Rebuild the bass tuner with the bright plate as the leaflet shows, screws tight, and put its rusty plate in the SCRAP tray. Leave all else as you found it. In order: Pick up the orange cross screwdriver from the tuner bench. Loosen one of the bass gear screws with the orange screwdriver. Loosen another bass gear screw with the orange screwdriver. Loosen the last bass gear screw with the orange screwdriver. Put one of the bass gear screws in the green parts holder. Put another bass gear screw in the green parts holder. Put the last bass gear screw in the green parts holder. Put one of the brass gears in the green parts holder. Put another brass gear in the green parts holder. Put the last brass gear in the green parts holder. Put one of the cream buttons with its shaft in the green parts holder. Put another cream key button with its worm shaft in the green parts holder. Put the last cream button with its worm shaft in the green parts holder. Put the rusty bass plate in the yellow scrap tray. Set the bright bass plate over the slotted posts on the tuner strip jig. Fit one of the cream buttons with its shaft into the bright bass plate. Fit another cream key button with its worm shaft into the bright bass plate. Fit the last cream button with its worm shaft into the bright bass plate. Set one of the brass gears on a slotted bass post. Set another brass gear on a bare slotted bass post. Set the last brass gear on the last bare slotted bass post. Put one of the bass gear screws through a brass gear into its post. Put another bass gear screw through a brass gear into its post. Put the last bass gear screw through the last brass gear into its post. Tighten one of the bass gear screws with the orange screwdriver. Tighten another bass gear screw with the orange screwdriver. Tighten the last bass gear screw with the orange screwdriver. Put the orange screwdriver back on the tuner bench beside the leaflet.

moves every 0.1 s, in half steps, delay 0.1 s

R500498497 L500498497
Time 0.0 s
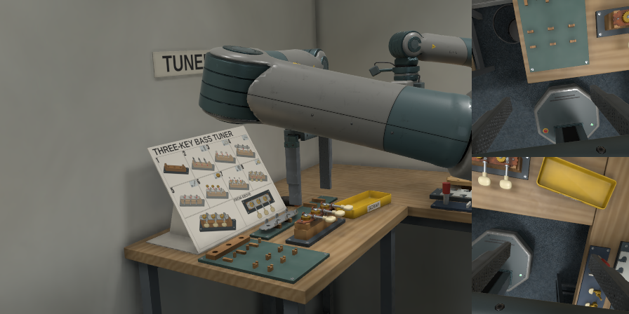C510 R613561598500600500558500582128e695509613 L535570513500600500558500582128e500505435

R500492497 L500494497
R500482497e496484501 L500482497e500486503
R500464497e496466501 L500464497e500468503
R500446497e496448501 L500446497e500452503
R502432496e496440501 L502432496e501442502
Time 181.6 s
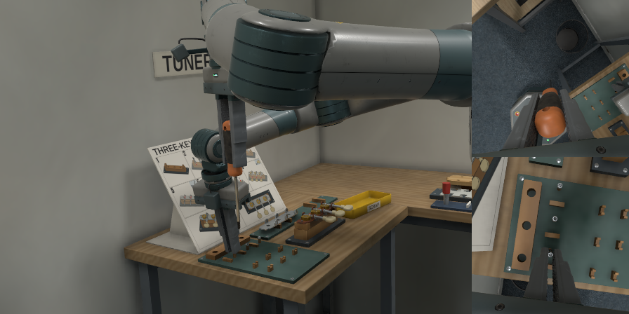C510 R491609541512598517582500442008e556527571 L496543478501600500456500590033e513496398

hold
R500500497498500501500
R502502499490500507500
R503502498480500514500
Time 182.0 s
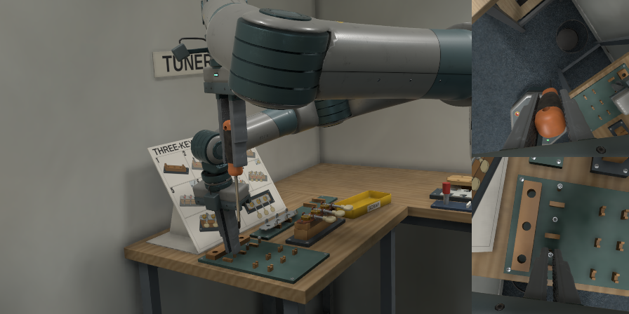C510 R491609541512598518581500442008e556527570 L497543478501600500456500590033e513496397

R504502499472500519500
R506502501468500520500
R506502501476500514500
R504500499
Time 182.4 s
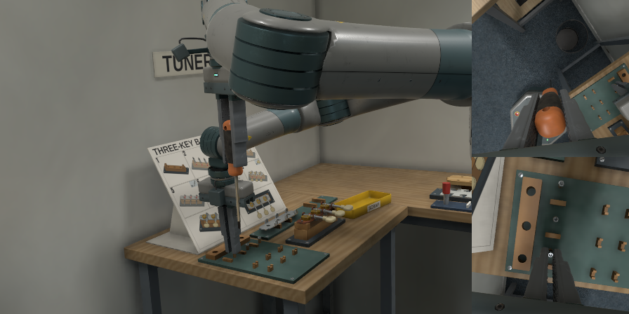C510 R491609541504600506582501442008e559529584 L497543478501600500456500590033e513496397

R504498499495500503500
hold
hold
hold
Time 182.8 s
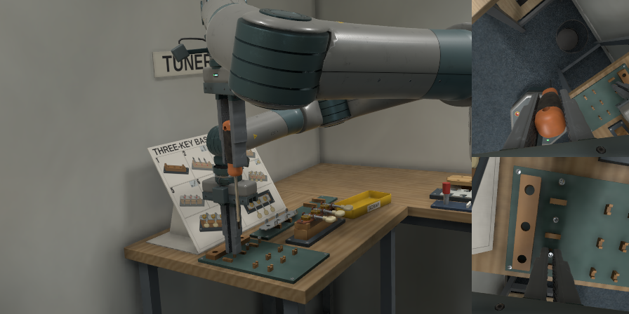C510 R491610541500600501581500442008e561530589 L496543478501600500456500590033e513496397

R503500498
R503502498500500500510
hold
hold
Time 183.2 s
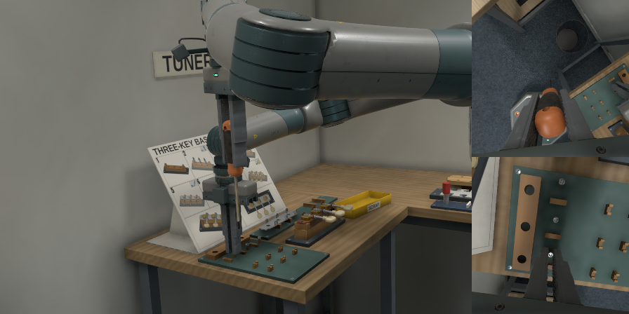C510 R491610541500600500581500442016e561530589 L496543478501600500456500590033e513496397

hold
R502496503
R502486503
R505476504
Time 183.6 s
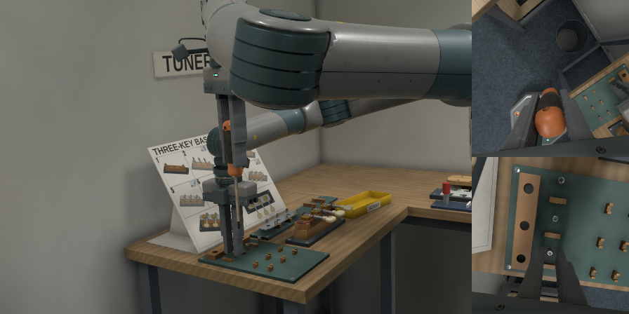C510 R491610541500600500581500442018e561530589 L496543478501600500456500590033e513496397

R520464515
R541456530500500500516
R568452555
R590452574
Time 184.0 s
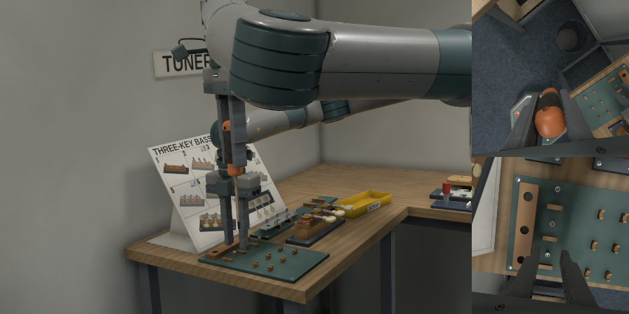C510 R494605543500600501581501442034e562528593 L496544478501600500456500590033e513496397

R607452587
R617452594499500498500
R621458596
R625468598
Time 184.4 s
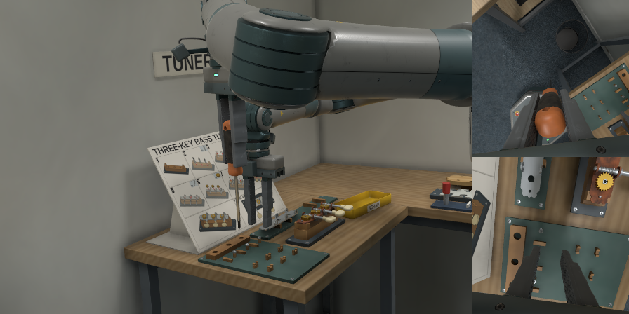C510 R510597557499600500581501442034e571525613 L497543478501600500456500590033e513496397

R627482599
R629492601
R629498601
R626500600
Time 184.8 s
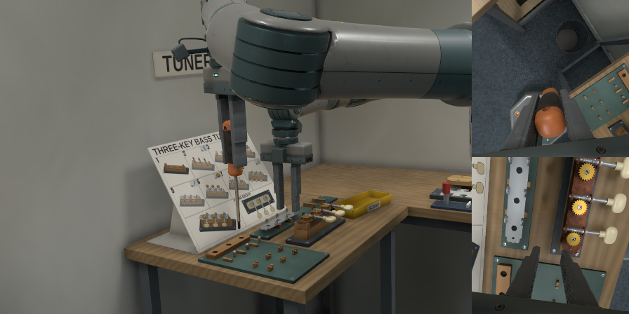C510 R530594573499600500581501442034e586523633 L496543478501600500456500590033e513497397

R620500595
R608502585
R587504566
R562508547
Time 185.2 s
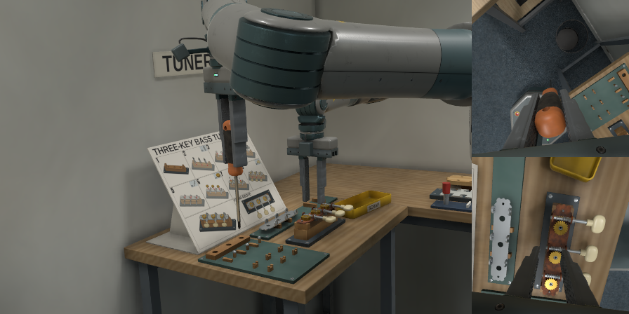C510 R548594588499600500581501442034e605522648 L497543478501600500456500590033e513497397

R535506526
hold
hold
hold
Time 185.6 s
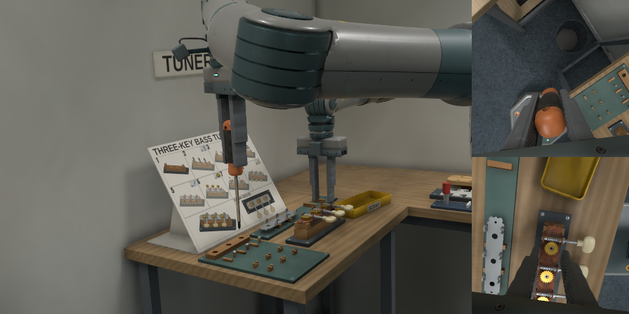C510 R554595592500600500581500442034e613523653 L497543478501600500456500590033e513497397

hold
R504512499
R504524499
R504530499
R503526500
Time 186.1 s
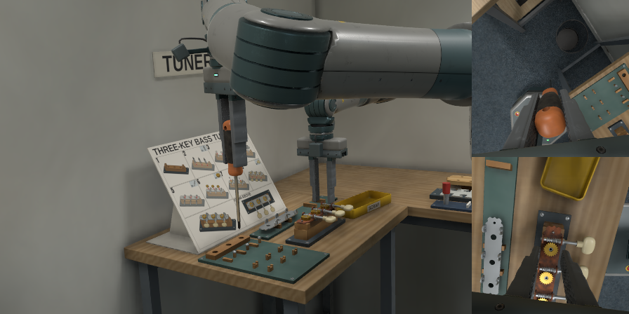C510 R554597592500600500581500442034e613524653 L497543478501600500456500590033e513497397

R503516500
R503510500
hold
hold
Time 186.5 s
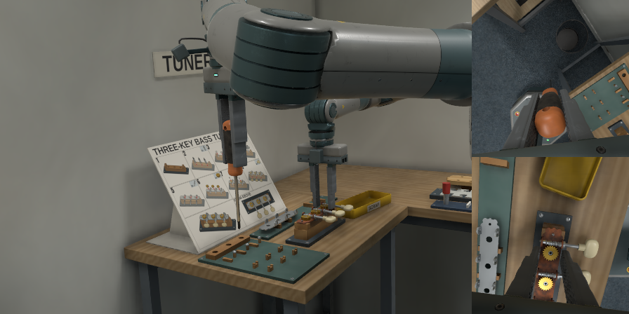C510 R554601592500600500581500442034e613526652 L496543478501600500456500590033e513497397

hold
R503498500500500500466
hold
hold
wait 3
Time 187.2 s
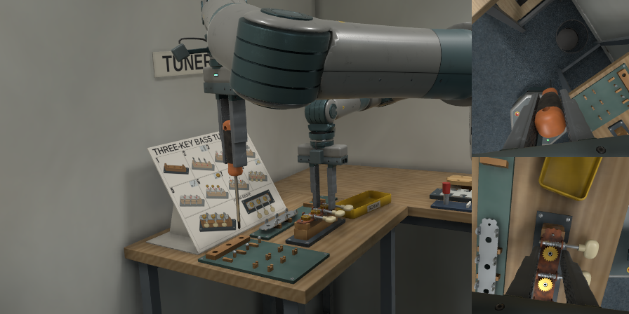C510 R554601592500600500581500442026e614526652 L496543478501600500456500590033e513497397

hold
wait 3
R502488499
R499476498
R486462488
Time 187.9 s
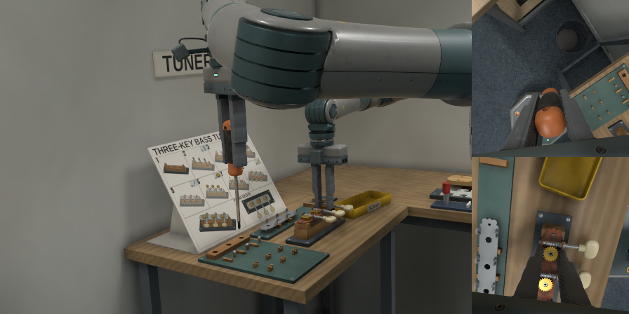C510 R554601592500600500581500442023e613526652 L496543478501600500456500590033e513497397

R471458472
R443466447
R419478425
R399490407
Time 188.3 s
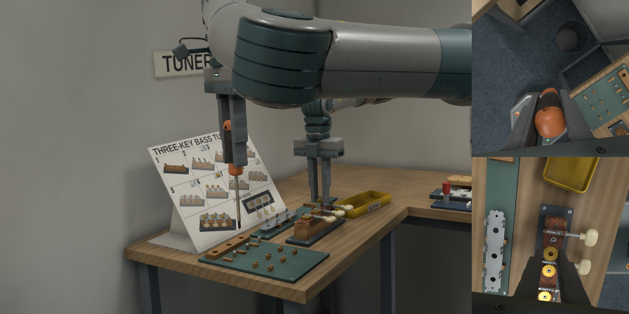C510 R550595589500600500581500442023e608523650 L497543478501600500456500590033e513497397

R388494398
R386498396
R388504398
R400532409
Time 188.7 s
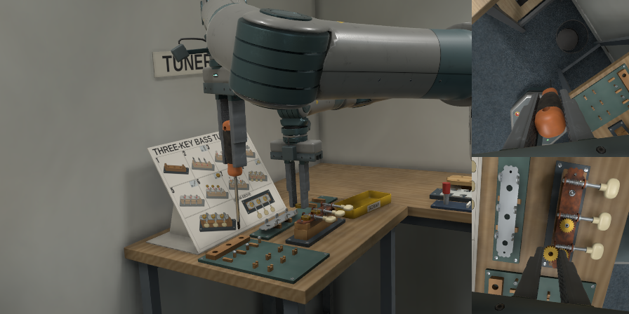C510 R533594573502600500581499442023e589524636 L496544478501600500456500590033e513497397

R416562422
R441584443
R462586466
R481572484
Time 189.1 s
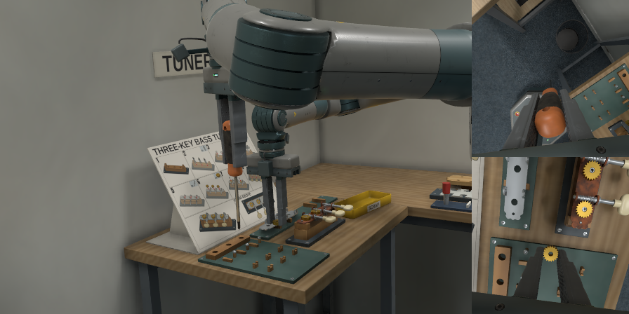C510 R518602559502600500581499442023e576528620 L496543478501600500456500590033e513496397

R494556495
R502532499
hold
R503504500
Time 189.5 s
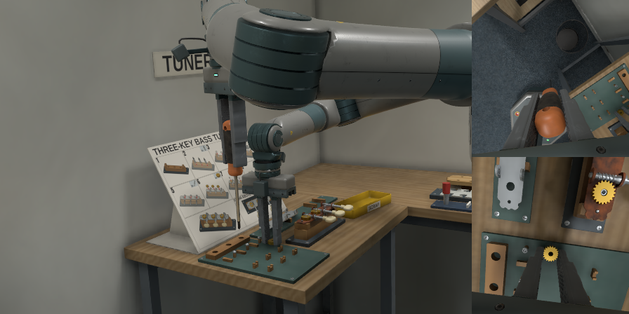C510 R515612557501600500581500442023e575534616 L497543478501600500456500590033e513496397

hold
hold
hold
R503498500500500500512
hold
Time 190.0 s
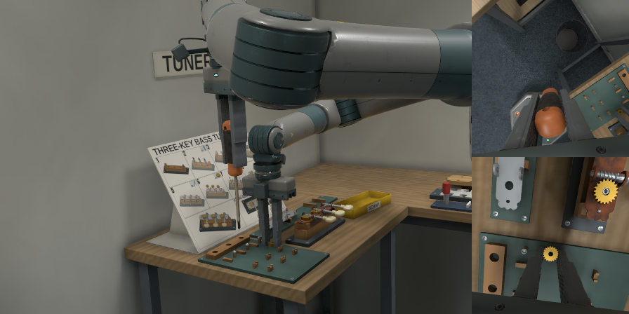C510 R515613557500600500581500442023e575535616 L496543478501600500456500590033e513496397

hold
hold
R503492500
R503482500
R508464504
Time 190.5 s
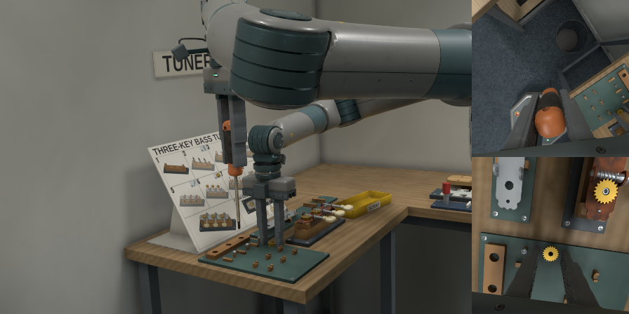C510 R515613557501600500581500442035e575535616 L496543478501600500456500590033e513497397

R515442511
R532422524
R553406541
R578416560
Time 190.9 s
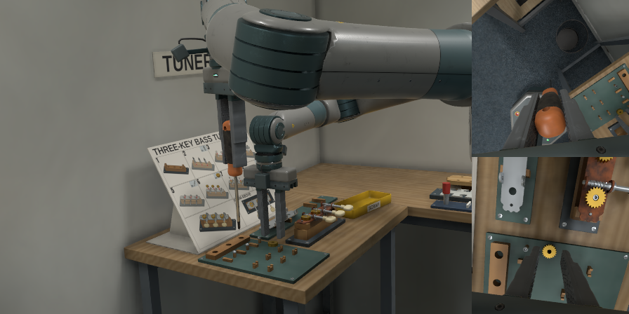C510 R517605558500600500582500442035e576530619 L496543478501600500456500590033e513497397

R604444579
R618474589
R620492592e602490597
R605500578
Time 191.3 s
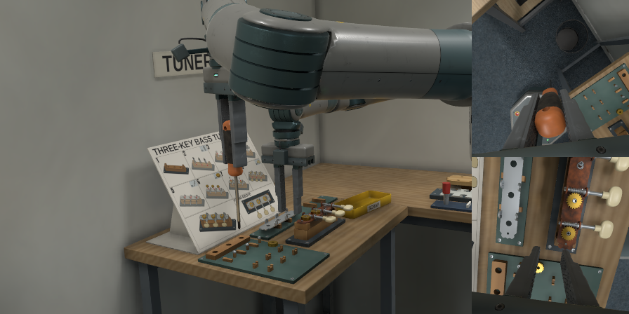C510 R531595569499600500581501442035e587525633 L497543478501600500456500590033e513497397

R580506559
R552506537
R528506519
hold
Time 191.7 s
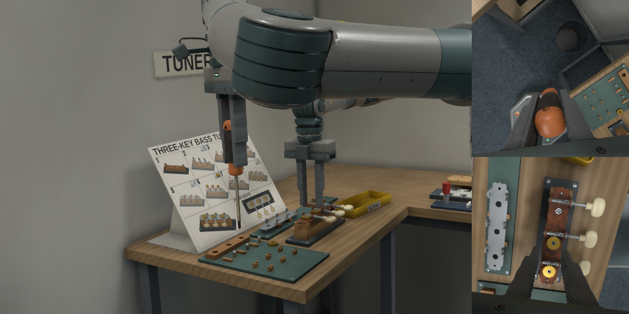C510 R545595580500600500581500442035e600524644 L497543478501600500456500590033e513497397

hold
hold
hold
R504512502
R504524499
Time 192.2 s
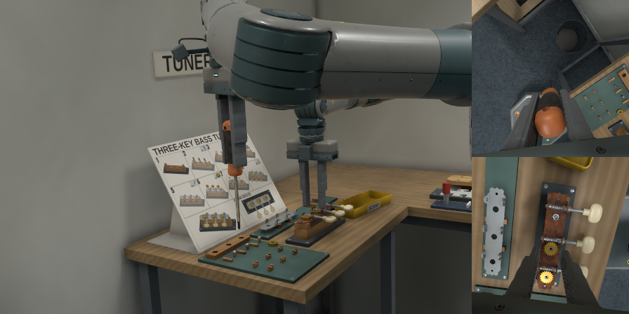C510 R546596581500600500581500442035e601524645 L496543478501600500456500590033e513497397

R504530499
R504524499498500501500
R503516500
R502510503
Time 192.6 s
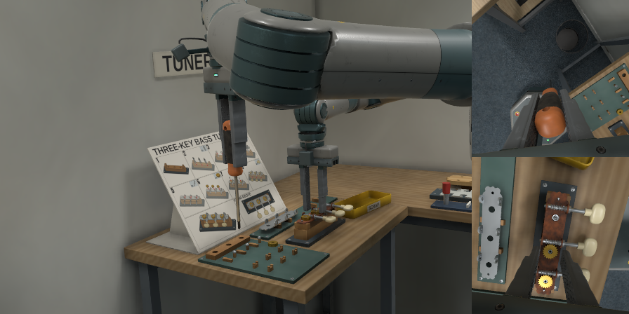C510 R546600581501600500581500442035e601527645 L496543478501600500456500590033e513497397

hold
hold
hold
R503498500500500500465
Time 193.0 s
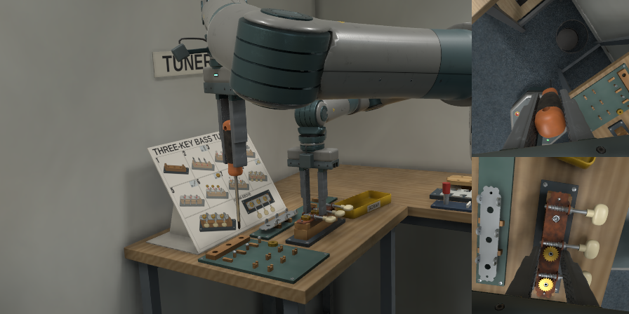C510 R546601581500600500581500442035e602528645 L496543478501600500456500590033e513497397

hold
hold
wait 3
R502488499
R500476497
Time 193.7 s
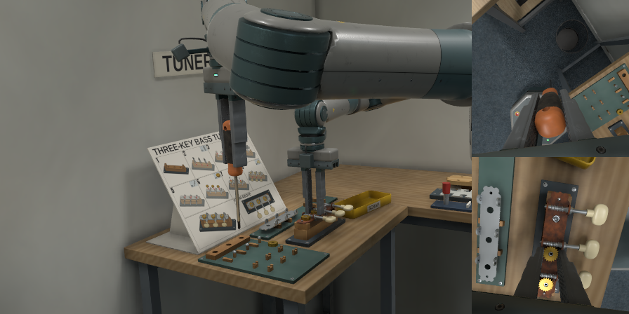C510 R546601581500600500581500442023e602528645 L496543478501600500456500590033e513497397

R486462483
R464456466
R431464436
R404478411
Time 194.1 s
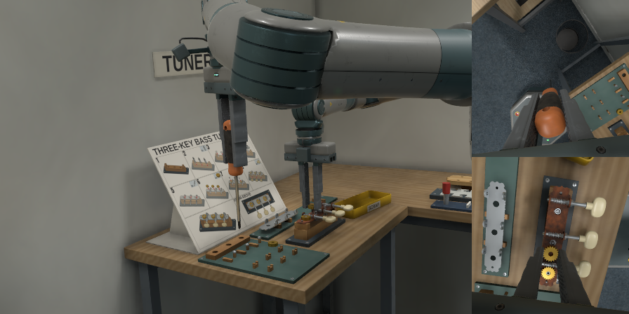C510 R543596578500600500581500442023e599525644 L497543478501600500456500590033e513497397

R384496393
R378512388
R380538391
R388560398
